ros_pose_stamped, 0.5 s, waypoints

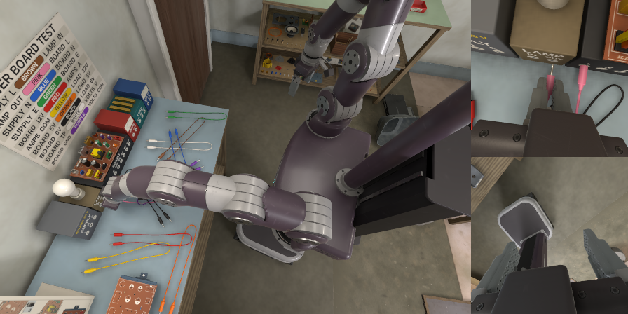R 189 -354 225, 0 0 -100, -34 -94 0, 94. L 682 320 48, 48 10 -87, 20 -98 0, 11. Base. Camera 194 350 872, 15 -42 -90, -92 -39 4
right_pose: {position: {x: 0.1893, y: -0.3536, z: 0.2251}, orientation: {x: 0.985, y: -0.172, z: -0.001, w: 0.002}}
right_gripper: {position: 0.0940}
left_pose: {position: {x: 0.6818, y: 0.3202, z: 0.0484}, orientation: {x: -0.962, y: -0.099, z: -0.254, w: 0.027}}
left_gripper: {position: 0.0108}
base: {forward: 0.0000, left: 0.0000, turn_left: 0.000}

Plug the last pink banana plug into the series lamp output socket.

left_pose: {position: {x: 0.6922, y: 0.3237, z: 0.0489}, orientation: {x: -0.962, y: -0.099, z: -0.254, w: 0.027}}
left_gripper: {position: 0.0000}
